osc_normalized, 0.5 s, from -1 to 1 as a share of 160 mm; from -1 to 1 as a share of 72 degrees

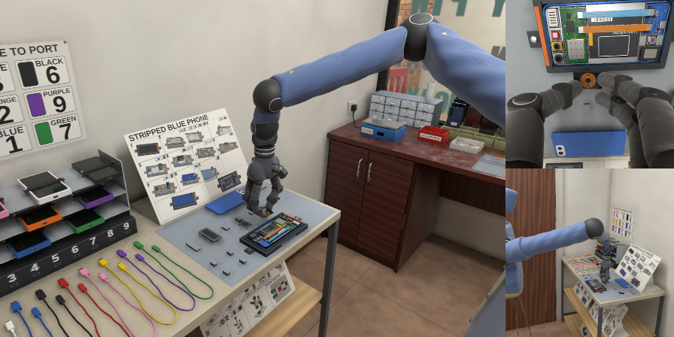R 792 -83 56, 0 0 -100, -1 100 0, 19, tips 0 -22 177, 15 20 178, -15 19 178. Base. Camera 84 557 636, 69 -58 -42, -65 -76 -1

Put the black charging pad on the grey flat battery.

[-0.271, 0.185, -0.028, -0.003, 0.003, 0.039, 0.77, 0.000, 0.000, 0.000, 0.000, 0.000, 0.000, 0.000, 0.000, 0.000, 0.000, 0.000, 0.000]
